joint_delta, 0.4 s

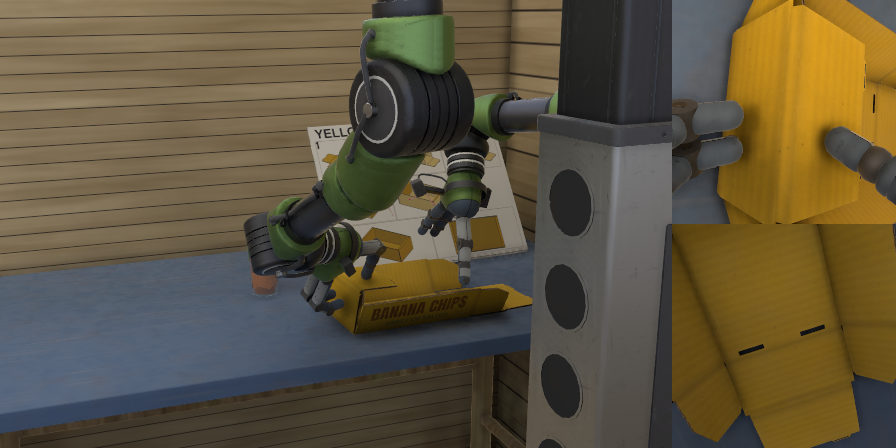R joints -17 4 79 25 -107 26, 430 -48 862, 16 18 -97, 97 -21 12, 126, tips 0 -103 127, 12 102 129, -12 102 129. L joints 15 -12 72 84 -76 34, 423 119 835, 52 -46 -72, -1 -85 53, 46, tips 0 32 130, 12 -30 130, -12 -31 130. Torso joints 798. Base. Camera -761 614 1263, 90 -36 -24, -37 -93 -1

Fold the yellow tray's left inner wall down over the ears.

R473574355446508404500t500500500i500500500m500500500 L500502496499501499498t500498500i500500500m500499500
